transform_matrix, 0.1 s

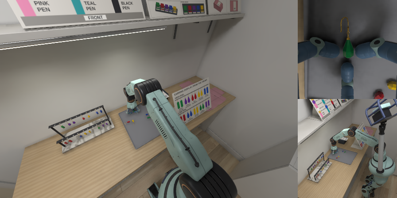R 614 -17 6, -1 0 -100, -96 29 1, 24, tips 0 -20 133, 17 10 133, -17 10 133. Base. Camera 42 166 739, 61 -38 -70, -53 -85 0
matrix: -0.285 -0.958 -0.013 0.614 -0.958 0.285 -0.003 -0.017 0.007 0.011 -1.000 0.006; gripper: 0.024; thumb: 0.000 -0.020 0.133; index: 0.017 0.010 0.133; middle: -0.017 0.010 0.133
base: 0.000 0.000 0.000

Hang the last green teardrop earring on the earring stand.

matrix: -0.286 -0.958 -0.011 0.622 -0.958 0.286 -0.003 -0.016 0.006 0.010 -1.000 0.008; gripper: 0.023; index: 0.016 0.011 0.133
